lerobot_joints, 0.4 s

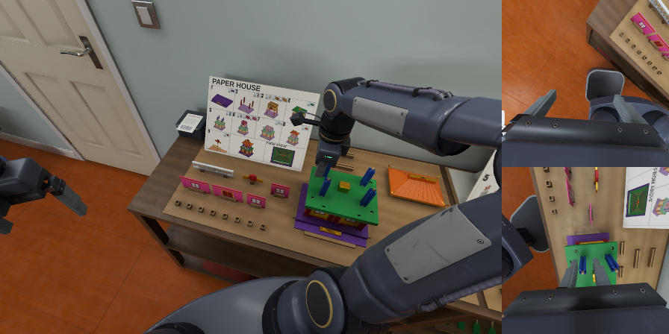R joints 10 2 2 109 -22 68 -55, 361 -314 244, 0 0 -100, 83 -55 0, 28. L joints -17 -8 -8 100 -21 91 9, 323 278 362, 0 0 -100, 0 -100 0, 110. Torso joints 478. Base. Camera 44 -22 727, 60 -18 -78, -29 -96 0
{"right_j1.pos": 9.5, "right_j2.pos": 2.1, "right_j3.pos": 2.5, "right_j4.pos": 109.1, "right_j5.pos": -21.8, "right_j6.pos": 67.7, "right_j7.pos": -55.4, "right_grip.pos": 26, "left_j1.pos": -16.8, "left_j2.pos": -8.0, "left_j3.pos": -7.6, "left_j4.pos": 100.1, "left_j5.pos": -20.9, "left_j6.pos": 91.1, "left_j7.pos": 9.4, "left_grip.pos": 100, "t1.pos": 478.5, "forward.pos": 0.0, "left.pos": 0.0, "turn_left.pos": 0.0}

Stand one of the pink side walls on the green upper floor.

{"right_j1.pos": 5.9, "right_j2.pos": 16.4, "right_j3.pos": 4.2, "right_j4.pos": 107.0, "right_j5.pos": -25.2, "right_j6.pos": 58.6, "right_j7.pos": -44.8, "right_grip.pos": 26, "left_j1.pos": -16.8, "left_j2.pos": -7.9, "left_j3.pos": -7.6, "left_j4.pos": 100.1, "left_j5.pos": -20.9, "left_j6.pos": 91.1, "left_j7.pos": 9.4, "left_grip.pos": 100, "t1.pos": 478.5, "forward.pos": 0.0, "left.pos": 0.0, "turn_left.pos": 0.0}
